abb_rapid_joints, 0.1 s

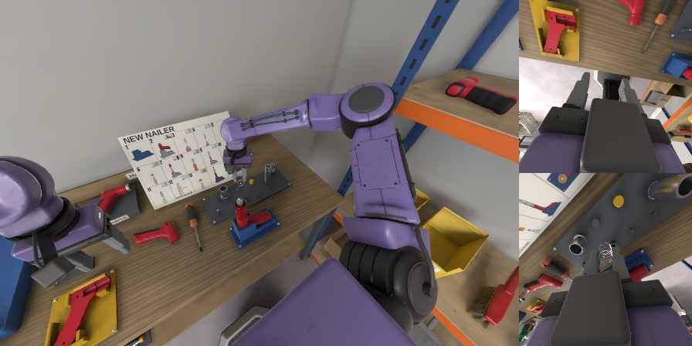R joints 129 39 40 96 -38 -79 92, 535 -240 126, 1 0 -100, -52 -85 0, 26. L joints 142 43 59 119 -25 -98 90, 399 142 252, 2 1 -100, -6 -100 -1, 56. Torso joints 704. Base. Head -34 46. Camera 116 -46 621, 57 -39 -72, -57 -82 0
T_ROB_R: MoveAbsJ [128.9,38.6,40.1,95.7,-38.2,-78.9,91.7], vmax, fine, tool0;
T_ROB_R: g_MoveTo 25.5;
T_ROB_L: MoveAbsJ [142.2,43.3,59.5,119.0,-25.3,-98.4,89.9], vmax, fine, tool0;
T_ROB_L: g_MoveTo 55.6;
Set_torso [703.8];
Set_base [0.0,0.0,0.0];
Set_head [-34.4,46.0];

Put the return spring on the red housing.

T_ROB_R: MoveAbsJ [133.5,40.8,44.0,98.5,-33.8,-87.8,85.3], vmax, fine, tool0;
T_ROB_R: g_MoveTo 21.2;
T_ROB_L: MoveAbsJ [142.3,43.3,59.5,119.0,-25.3,-98.3,89.9], vmax, fine, tool0;
Set_head [-34.3,45.9];
